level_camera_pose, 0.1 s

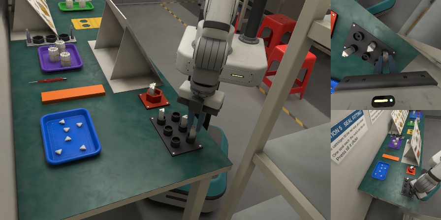R 132 511 579, 0 100 -1, 90 0 -43, 15. Camera 579, 6 62 78, 100 -10 0
R533628395500600499590500457015

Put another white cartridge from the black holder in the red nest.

R533626395500600499590500457011
